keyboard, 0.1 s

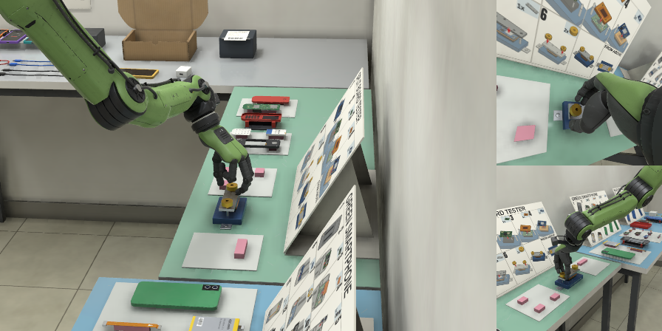R -54 814 1668, -4 100 2, 81 5 -59, 41, tips 15 18 124, 24 74 125, 6 74 125, -10 40 64. Base. Camera 869, -1 42 91, 100 2 0

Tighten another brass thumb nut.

-
